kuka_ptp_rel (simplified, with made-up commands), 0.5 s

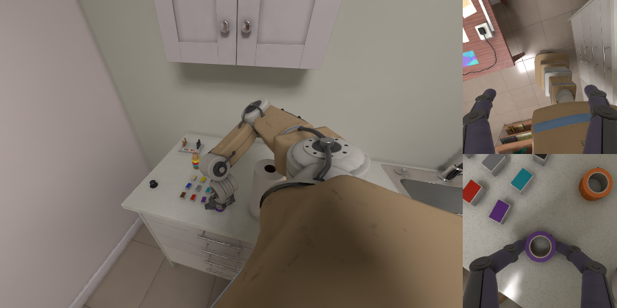R joints 79 56 -117 126 -72 -45 -67, 293 -400 16, 26 -25 -93, -69 -73 0, 41, tips 0 -28 146, 0 29 146. L joints 158 13 -116 95 -83 65 -110, 304 166 456, 0 0 -100, 0 -100 0, 126, tips 0 75 146, 0 -74 147. Torso joints 639. Base. Head -61 38. Camera 57 -77 611, 38 -68 -62, -87 -49 0

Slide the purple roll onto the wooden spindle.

R: PTP_REL {A1 2.52, A2 0.70, A3 0.81, A4 1.73, A5 -2.95, A6 2.22, A7 1.66}
R: GRIP(23.5)
R: SET_thumb({thumb_x 0.0, thumb_y 1.6, thumb_z 0.5})
R: SET_index({index_x 0.0, index_y -0.8, index_z -0.3})
